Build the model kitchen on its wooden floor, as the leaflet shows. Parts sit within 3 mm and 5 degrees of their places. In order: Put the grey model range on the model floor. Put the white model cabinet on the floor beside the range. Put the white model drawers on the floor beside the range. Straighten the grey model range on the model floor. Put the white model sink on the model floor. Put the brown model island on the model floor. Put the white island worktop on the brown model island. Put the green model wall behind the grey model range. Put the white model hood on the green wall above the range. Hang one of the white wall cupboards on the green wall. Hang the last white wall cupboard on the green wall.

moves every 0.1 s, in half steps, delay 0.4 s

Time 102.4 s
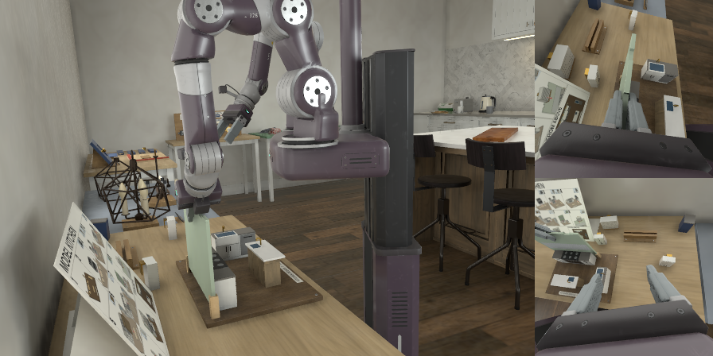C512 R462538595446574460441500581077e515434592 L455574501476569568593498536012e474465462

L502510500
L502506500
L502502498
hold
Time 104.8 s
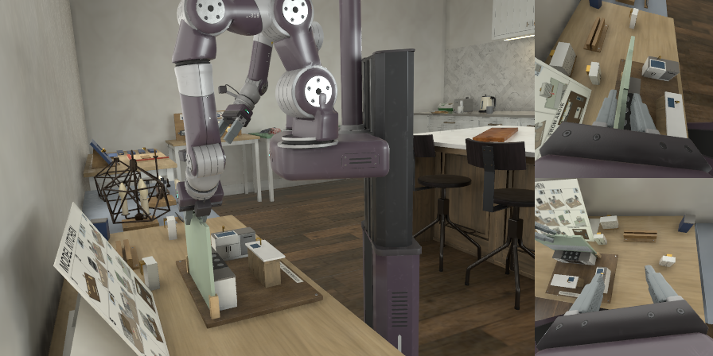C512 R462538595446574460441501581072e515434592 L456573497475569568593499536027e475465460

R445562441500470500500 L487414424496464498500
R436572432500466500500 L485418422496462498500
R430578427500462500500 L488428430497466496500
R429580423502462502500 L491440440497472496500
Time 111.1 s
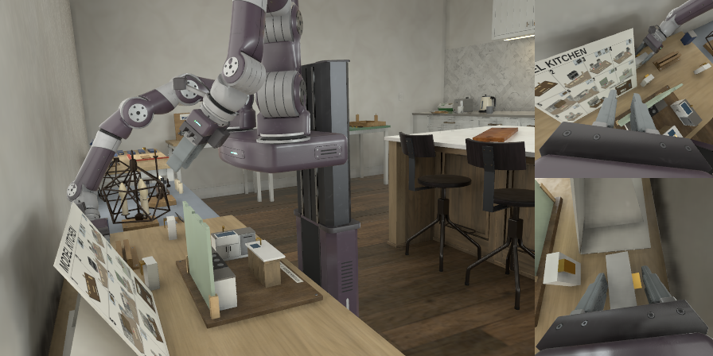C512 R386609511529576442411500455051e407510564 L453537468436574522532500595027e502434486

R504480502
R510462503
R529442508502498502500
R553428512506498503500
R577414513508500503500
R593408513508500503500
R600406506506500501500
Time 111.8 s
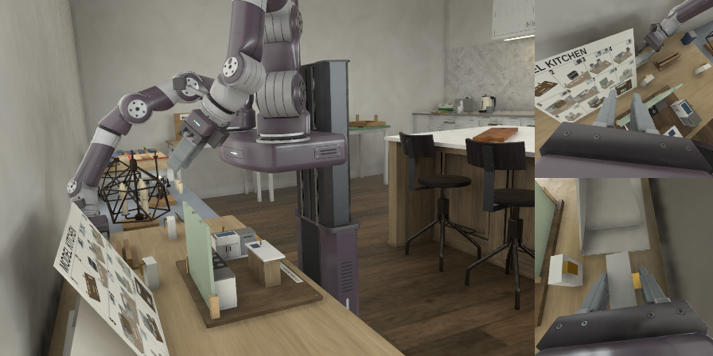C512 R386606511529576441410500456051e407506564 L453537468436574522532500595027e502434486

R601406498502500498500
R602408488498502498500
R603410478495504495500
R602410472493504495500
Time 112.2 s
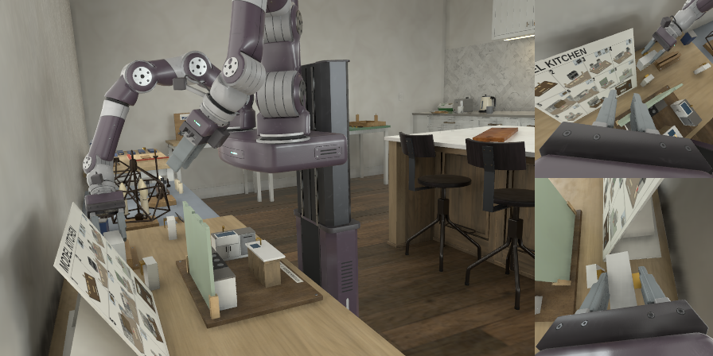C512 R400590514526579445410499456051e414482563 L453537468436574522532500595027e502434486

R600408470491504495500
R602410470493504495500
R606416473496504498500
R613432480
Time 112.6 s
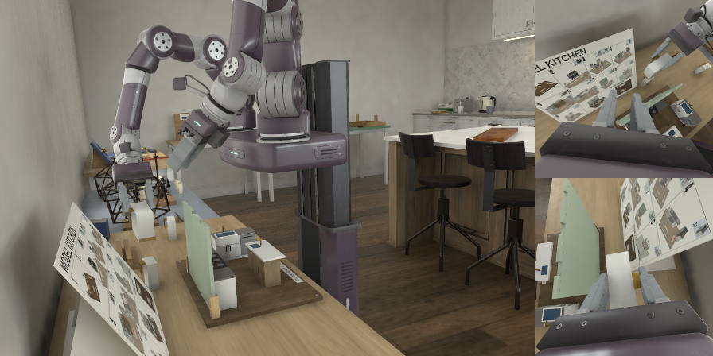C512 R420571511524579444409499459051e430462562 L453537468436574522532499595027e502434486

R619454482502498500500
R599494480506500501500
R569530476508502501500
R537556480506502501500
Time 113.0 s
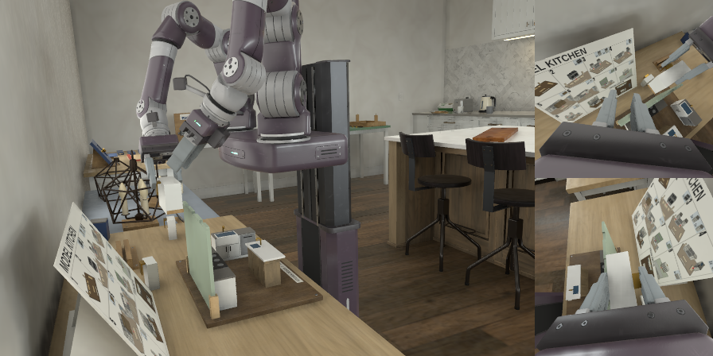C512 R441553504523576440407499462051e449447565 L454537468436574522532499595027e502434486

R513564490502502500500
R500554498
R500538504
R500520504
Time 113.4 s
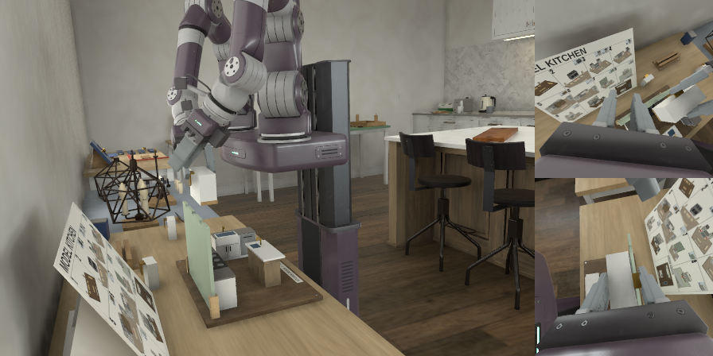C512 R460549500522578442407499463051e462444564 L454537468436574522532500595027e502434486

hold
hold
R502498502
hold
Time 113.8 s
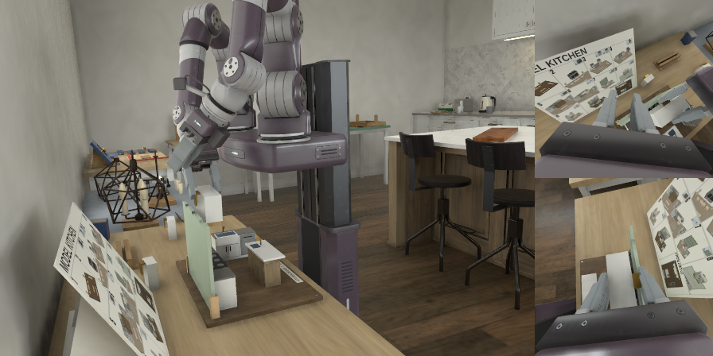C512 R463562498521579443407499464051e461452559 L454537468436574522532500595027e502434486

R496500502502500500500
R492500499
R490502497
R491502495500502500500
R490502497502502500500
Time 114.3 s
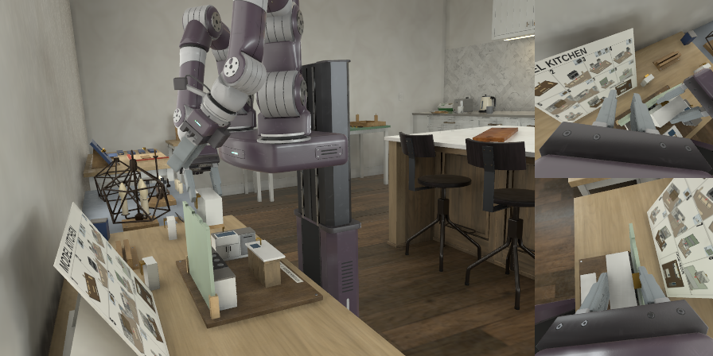C512 R463563498521579443407499464051e461453558 L454537468436574522532500595027e502434486

R494504499
R498506502
R500508502
R500510502
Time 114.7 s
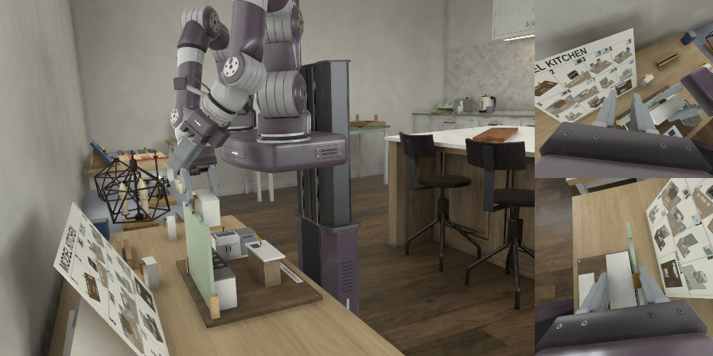C512 R461563497521580444407499464051e460453557 L454537468436574522532500595027e502434486

R500510504
R500510504
R500508502
R502510502
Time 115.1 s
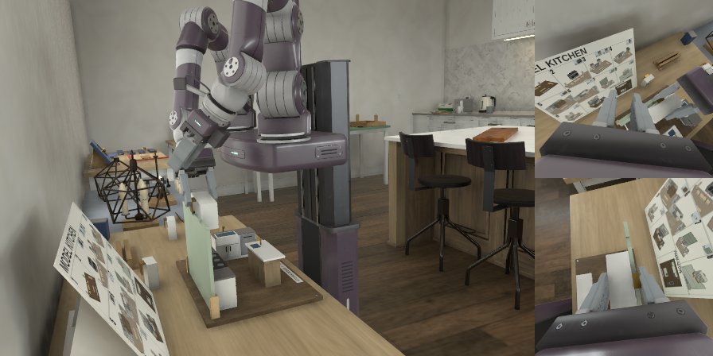C512 R460565497521581445406500465051e459455556 L454537468436574522532500595027e502434486

R502510502
R500510502
R500508504
R500510504
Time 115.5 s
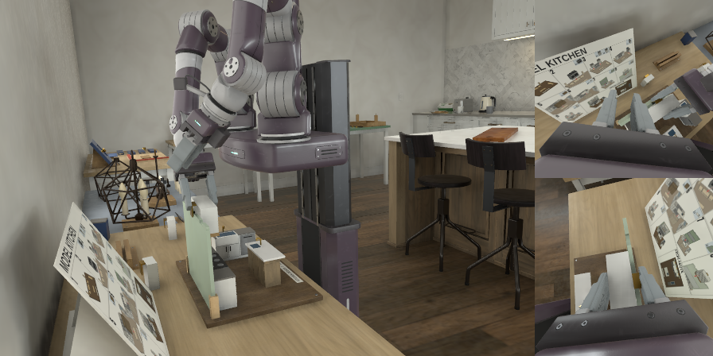C512 R460568497521581445406500465051e458457555 L454537468436574522532500595027e502434486

R500510504
R500508502
R500504500
R502502498
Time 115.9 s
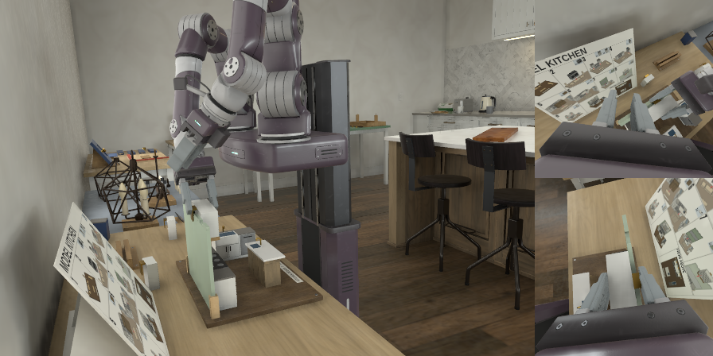C512 R460570497521581445406500465051e458459554 L454537468436574522532500595027e502434486

R504500497
R502502498496500498500
R500502500490500497500
R500504502490500497500
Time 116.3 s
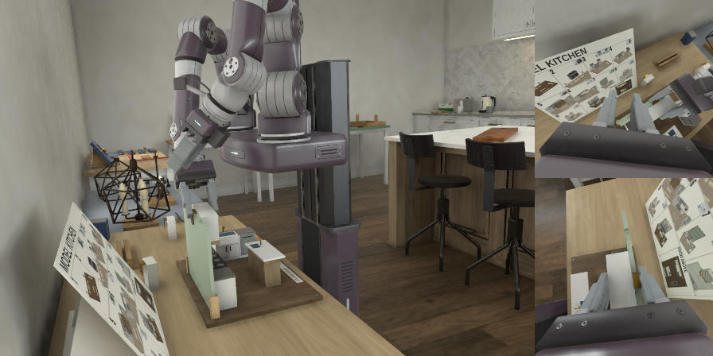C512 R460572496521581445406500465051e458461553 L454537468436574522532500595027e502434486

R500504502492500497500
hold
R502500502
hold
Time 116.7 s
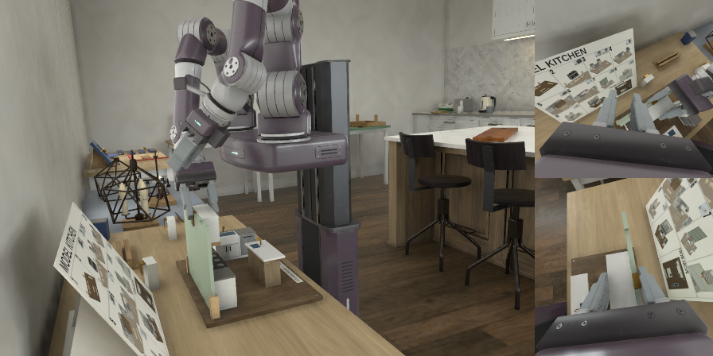C512 R460573496521579442406500465051e457462553 L454537468436574522532500595027e502434486

hold
R500500502498500500520
hold
hold
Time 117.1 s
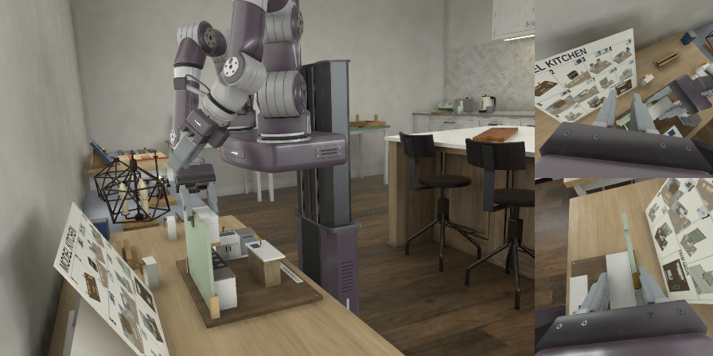C512 R460573496522576440406500465051e457464553 L454537468436574522532500595027e502434486

hold
R502496504
R499486510
R494472517
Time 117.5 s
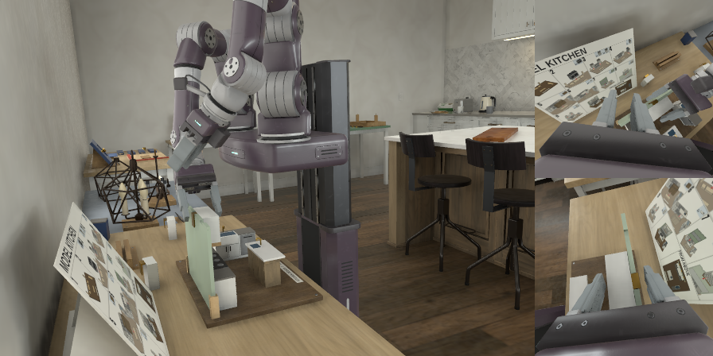C512 R460574496522576439406499465068e457464554 L454537468436574522532500595027e502434486

R478460530500498498500
R457454537498498498500
R424464541494496497500
R398484540492494497500
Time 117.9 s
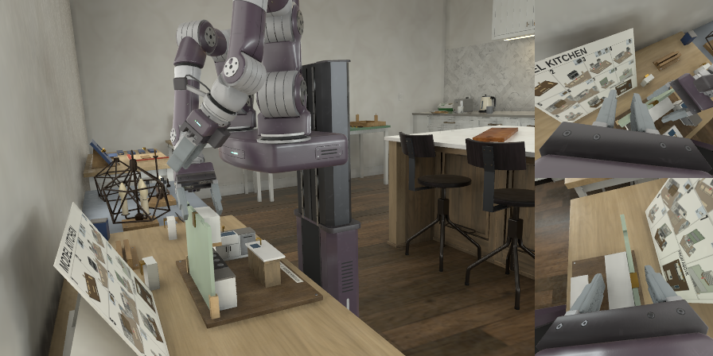C512 R460572497522576439406499465071e457463554 L454537468436574522532500595027e502434486

R389514537493494495500
R393540533493496495488
R411570536492496497500
R429590538492496499500
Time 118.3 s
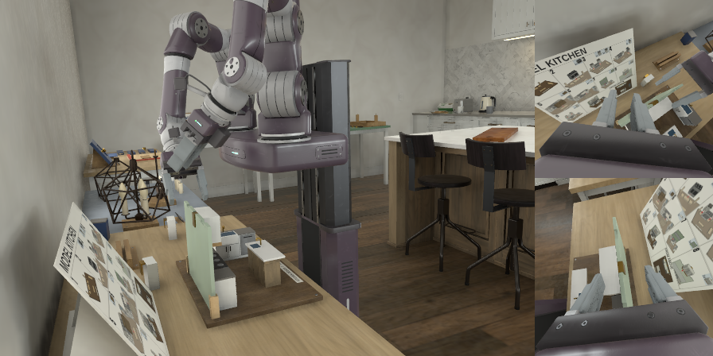C512 R451564503524575438407500464071e451456561 L454537468436573522532500595027e502434486

R443598541494494499500
R449594542494494499500
R457582537496494500500
R466566530496496500500
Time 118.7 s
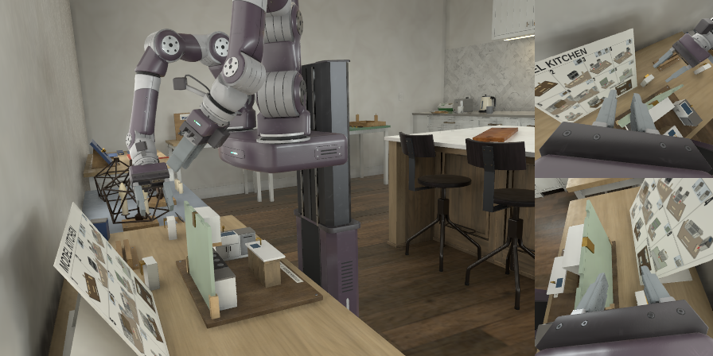C512 R428574511530569434409501459059e432466564 L453537468436574522532500595027e502434486

R475546521498498500500
R486530514498498500500
R495514507
hold
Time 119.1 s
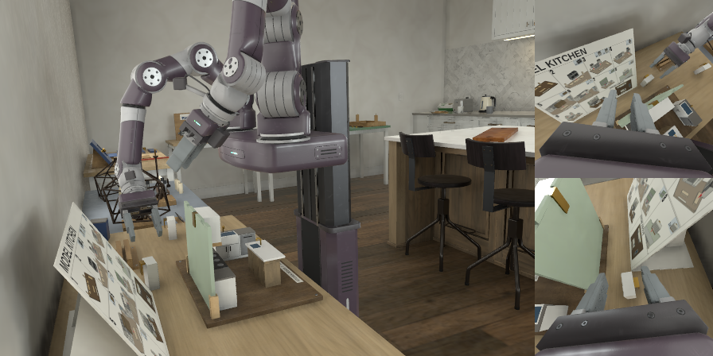C512 R418593519534566433411501455059e418486568 L453537468436574522532500595027e502434486

R500498502
hold
R502502500
R507514493500502502500
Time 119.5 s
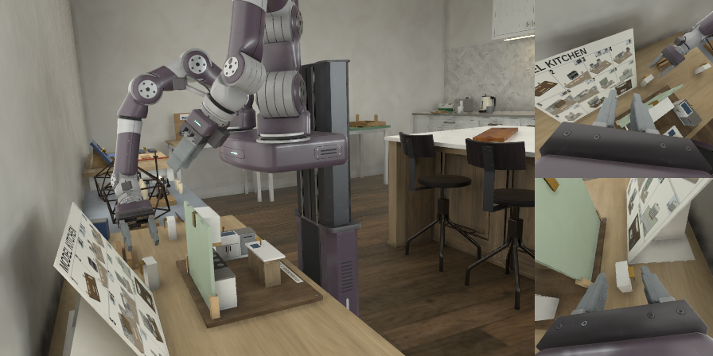C512 R415598521536565433411500454059e414495570 L453537468436574522532500595027e502434486

R510526485500504502500
R515534478
R515536474
R513530479
R508520487
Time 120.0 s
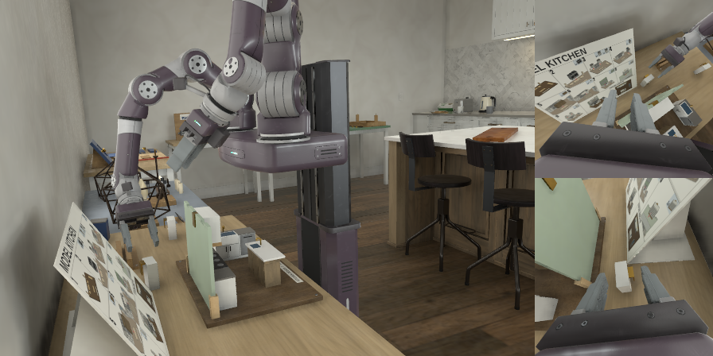C512 R415599521535565433411500454059e415495570 L453537468436574522532500595027e502434486

R505510495
hold
hold
R502498502500500500469
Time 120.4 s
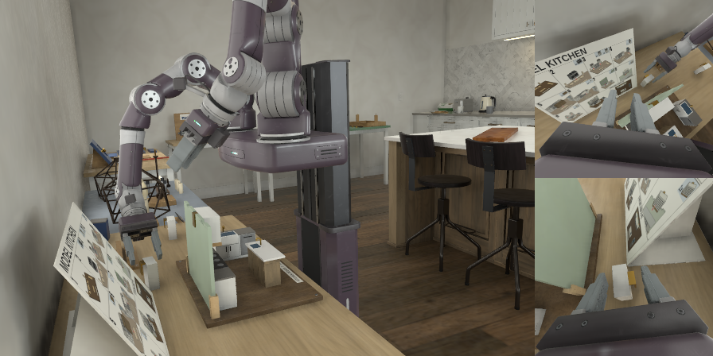C512 R418607516534565432411500455059e416502565 L453537468436574522532500595027e502434486

hold
hold
hold
hold
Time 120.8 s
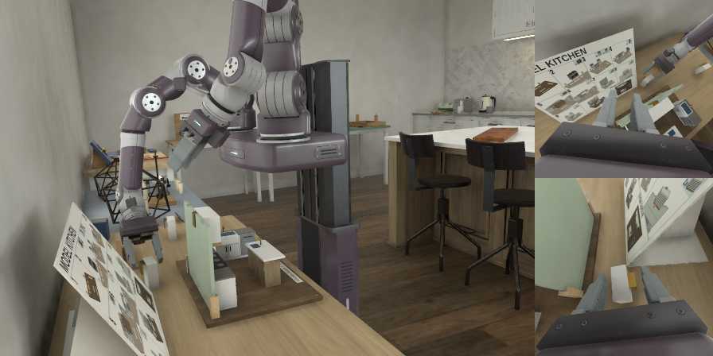C512 R418608515534565432411500455059e417504565 L454537468436574522532500595027e502434486

hold
R502482502
R504464498
R513442492
R526424481498500500500
R540408471496502500500
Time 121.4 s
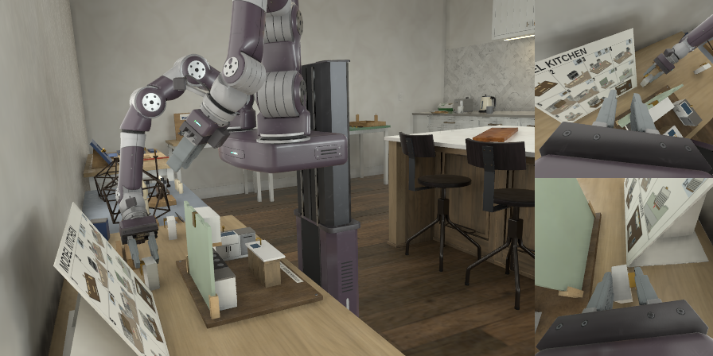C512 R418608515534565432411500455038e417504565 L453537468436574522532500595027e502434486

R551398460
R558394455496502498500
R558392451496502498500
R559394449494502497500
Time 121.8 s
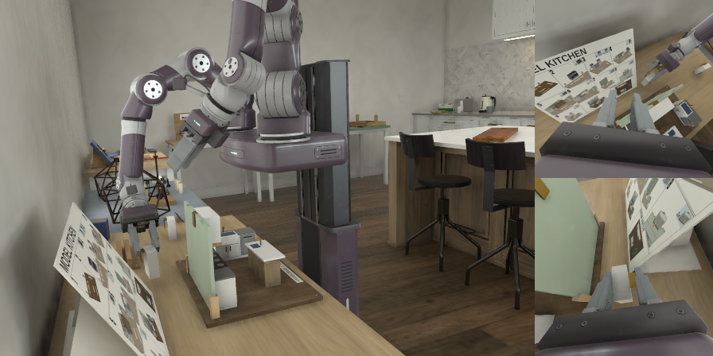C512 R421598513533566432410499456038e419493564 L453537468436574522532500595027e502434486

R559396449493502495500
R562402451489502495500
R568408456489500495500
R573424465487498494500
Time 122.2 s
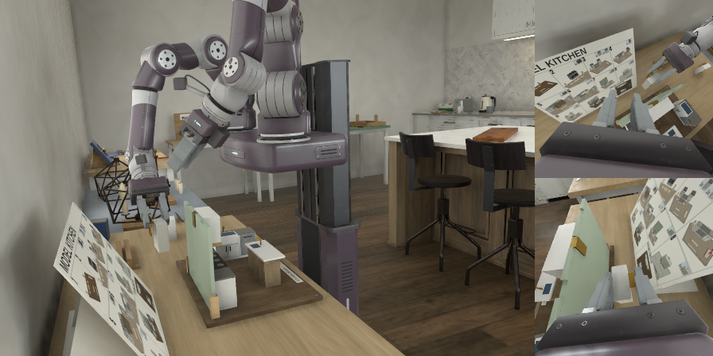C512 R430579505531565430409499458038e431473560 L454537468436574522532500595027e502434486

R576442473485498494500
R590464473481498492500
R603484468481498492500
R593510465487498494500
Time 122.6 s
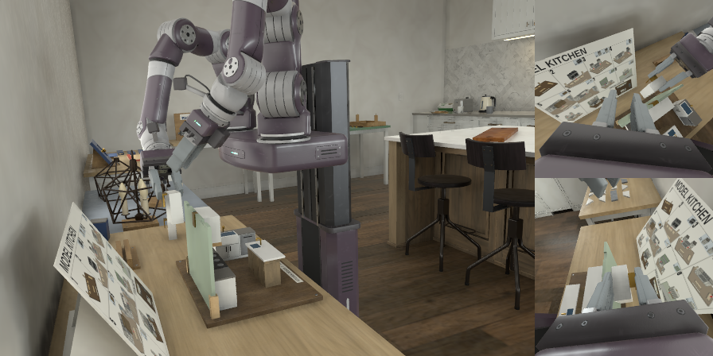C512 R442558494531560426409498460038e445459560 L454537468436574522532500595027e502434486

R567530462496502498500
R527544459511508505500
R493548461525512511500
R483542474521510509500
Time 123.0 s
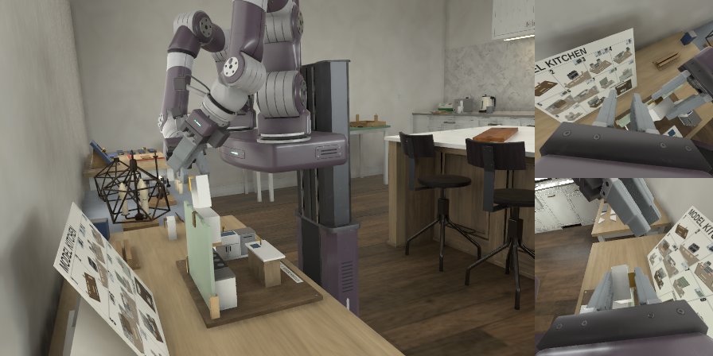C512 R463548486535549420409498459038e456457558 L454537468436574522532500595027e502434486

R487530488511506505500
R494516499
hold
hold
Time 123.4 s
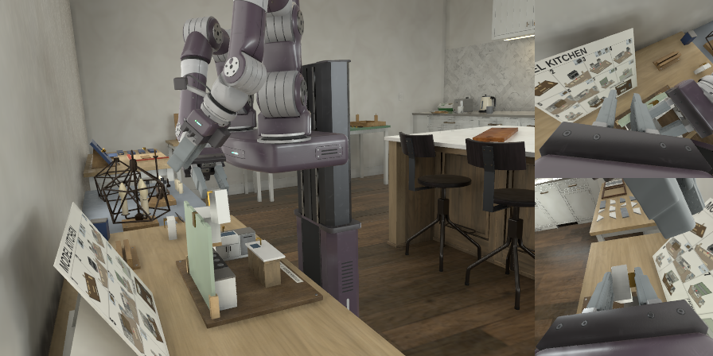C512 R470557477530555422407498463038e461462551 L454537468436574522532500595027e502434486

hold
R500500502
R498504502
R496506503500500498500
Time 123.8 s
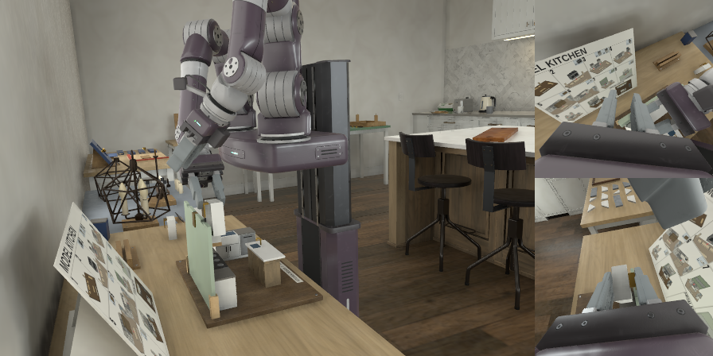C512 R469561476527560424406498465038e462463549 L454537468436574522532500595027e502434486

R493508505
R493508505500500498500
R496508503500500498500
R496508503
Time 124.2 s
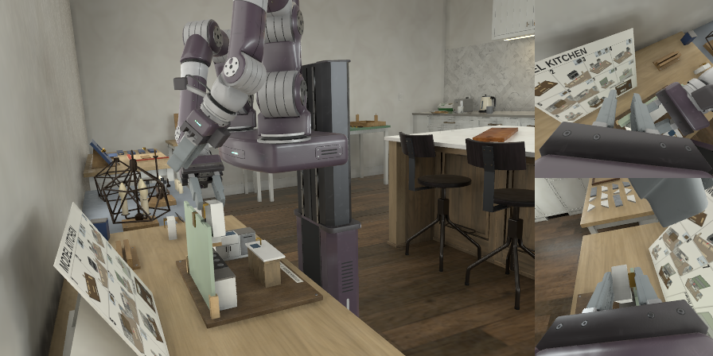C512 R469562476527560424406498465038e461464549 L454537468436574522532500595027e502434486

R498508504
R500510504
R502510502
R502510502
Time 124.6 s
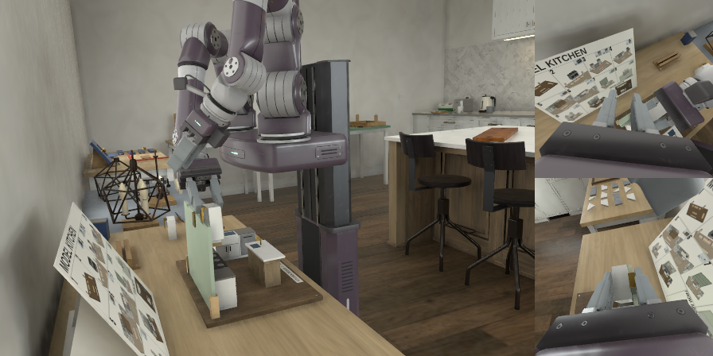C512 R467564476528560425406499465038e460465548 L454537468436574522532500595027e502434486

R500510502
R500510502
R500510502
R502510502
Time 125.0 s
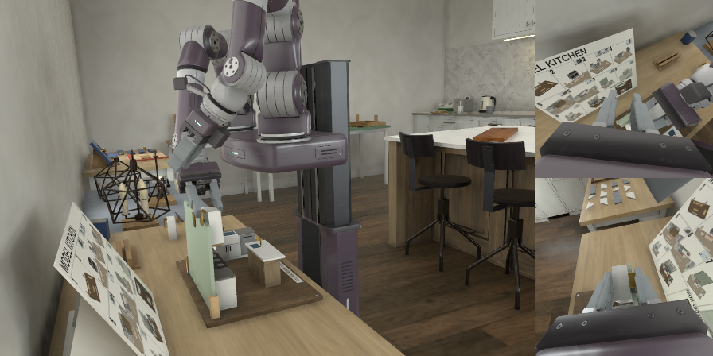C512 R467566476528560425406500465038e459467547 L454537468436574522532500595027e502434486

R500510502
R500510502
R500510504
R502510504
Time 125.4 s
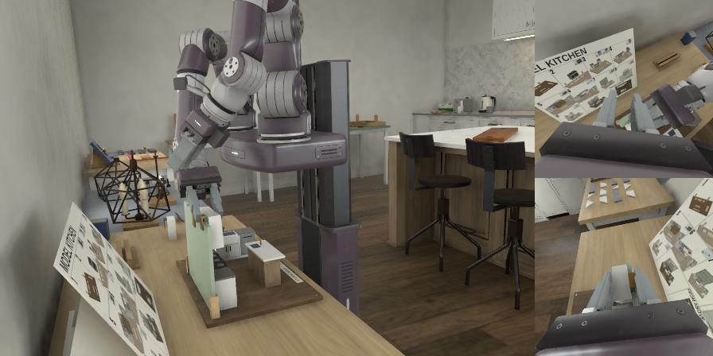C512 R467568476528560425406500465038e459469546 L454537468436574522532500595027e502434486

R500508502
R502510502
R501512506
R499512510
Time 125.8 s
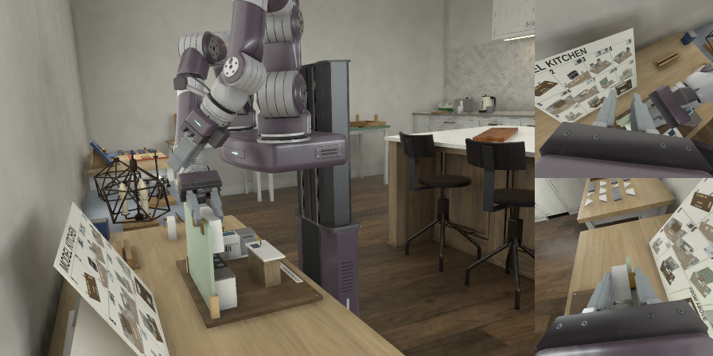C512 R467571476528560425406499465038e459472545 L454537468436574522532500595027e502434486

R499514512506500499500
R500500500500500500500
hold
hold
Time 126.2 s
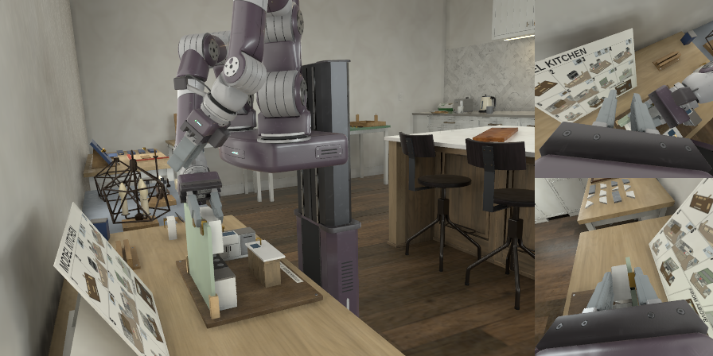C512 R467571476528558423406499465038e458473545 L454537468436574522532500595027e502434486

hold
hold
hold
R500498502502500500500
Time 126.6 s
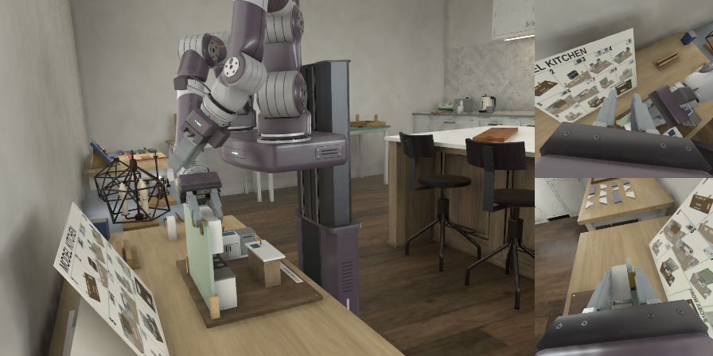C512 R467571476528558423406499465038e458473545 L454537468436574522532500595027e502434486

R500496502506500501500
R500496502506500501500
R500500502
R499502506
R497502510
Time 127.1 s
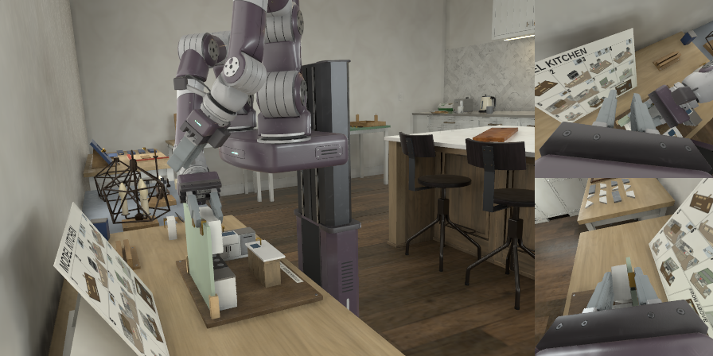C512 R467571476528559424406499465038e458473545 L454537468436574522532500595027e502434486

R496502514502500500500
R497504512504500500500
R500504504508500503500
R500506500510500503500
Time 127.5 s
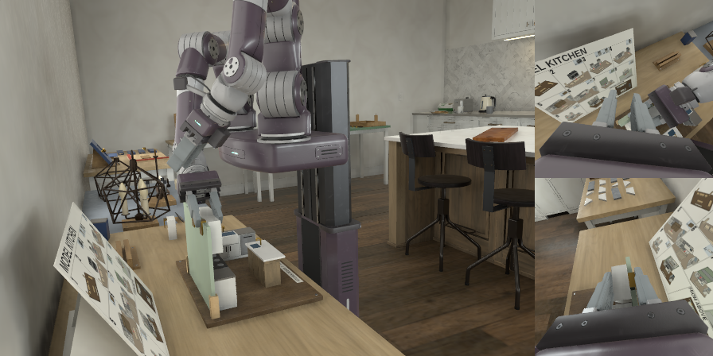C512 R467571476528560425406500465038e458472545 L454537468436574522532500595027e502434486

R502504498508500503500
R502504500506500503500
hold
hold
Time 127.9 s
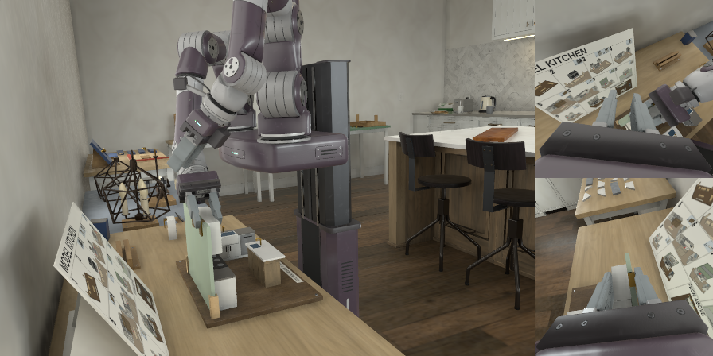C512 R466572477527563427406500465038e458471545 L454537468436574522532500595027e502434486

hold
R500498502
hold
hold
hold
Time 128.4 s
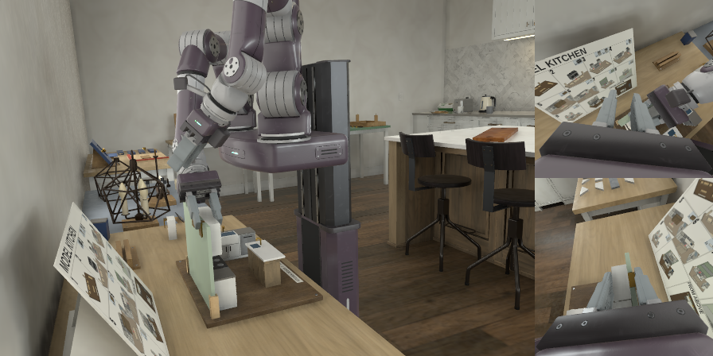C512 R466573477526566430406500465038e459470544 L454537468436574522532500595027e502434486

R500498502498500500520 L500498504500500500532
hold
hold
R502500502
R502498502
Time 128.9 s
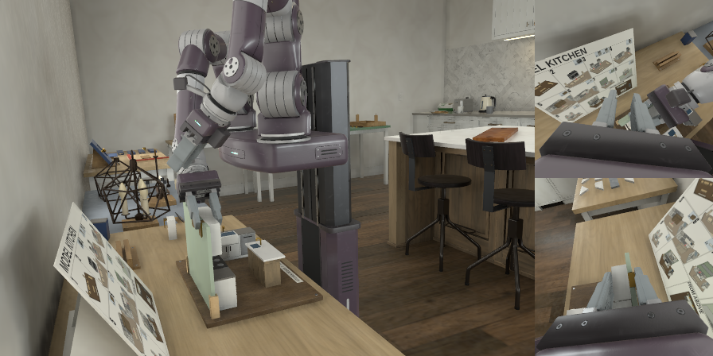C512 R466573477526566430406500465038e459470544 L454537468436574522532500595027e502434486

R499488510 L502498502
R493476521
R485462539502502500500
R477452558502504500500
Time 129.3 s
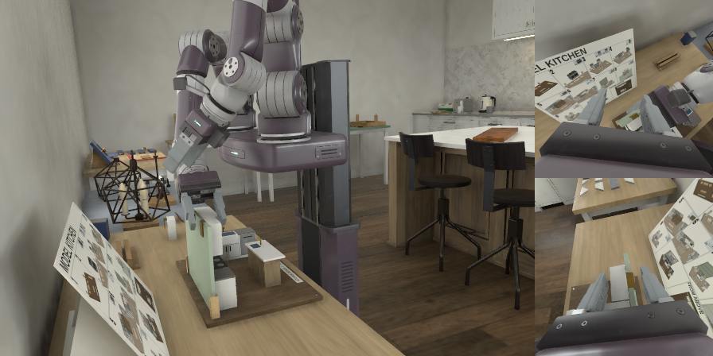C512 R466573477526566429406500465058e459470544 L454537468436574522532499595059e502434486

R462454580502510500500
R452466595502518500500
R465482570502514500500
R486494531502506500500
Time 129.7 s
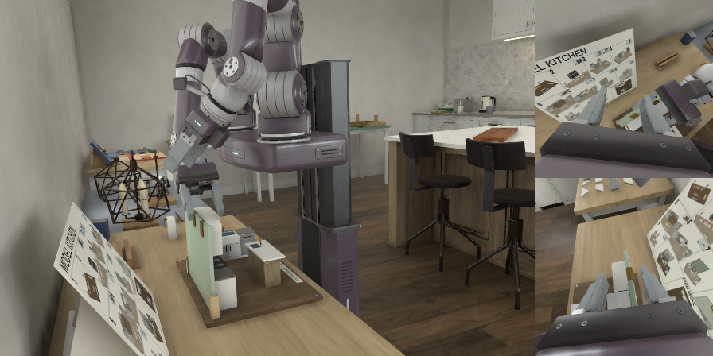C512 R464567482525566430406500466058e458466548 L454537468436574522532499595059e502434486

hold
hold
R500498500
hold
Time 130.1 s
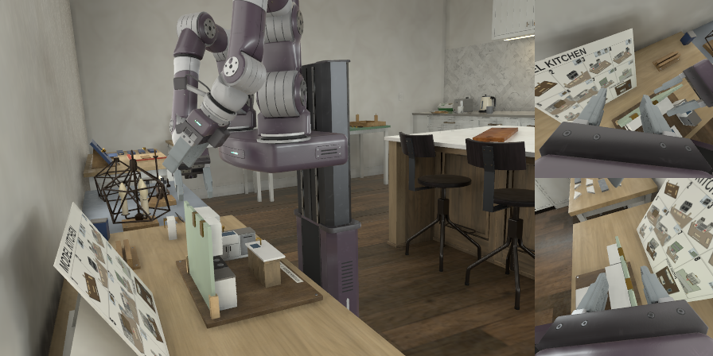C512 R456561497519567428403500474058e456457560 L454537468436574522532499595059e502434486

L499498506
R497498506 L499498508
R498498504
hold
